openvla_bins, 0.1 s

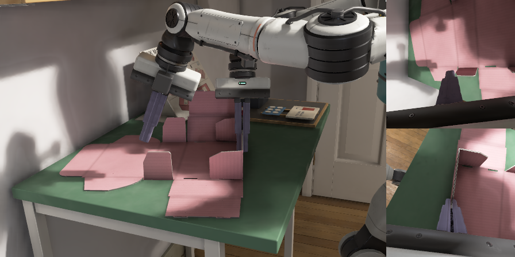R 119 45 970, 0 100 1, -99 0 12, 3. L -101 13 860, -34 83 44, 93 36 5, 0. Camera 1200, -5 -94 -33

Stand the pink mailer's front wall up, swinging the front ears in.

128 128 128 128 128 128 0 123 139 132 126 129 124 1
